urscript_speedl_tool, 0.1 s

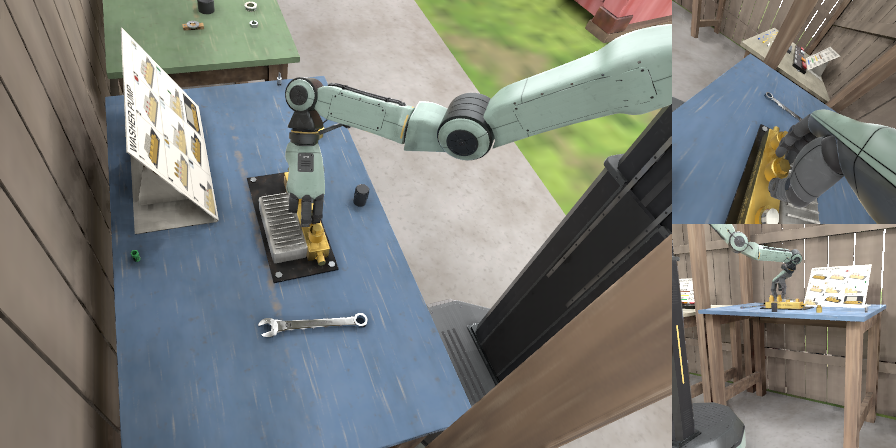R 35 885 698, 0 100 0, 6 0 -100, 34, tips 20 29 149, 31 82 150, 8 83 150, -13 48 80. Base. Camera 1817, 9 80 60, 99 -11 0

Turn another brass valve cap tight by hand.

speedl(in_tool([-0.001, -0.002, -0.003, -0.03, 0.00, 0.11]), a=5)
rq_move(197)
set_thumb([0.000, -0.011, 0.000])
set_index([0.000, -0.018, 0.000])
set_middle([0.000, -0.013, 0.000])
set_ring([0.000, 0.000, 0.000])
set_base([0.000, 0.000, 0.00])
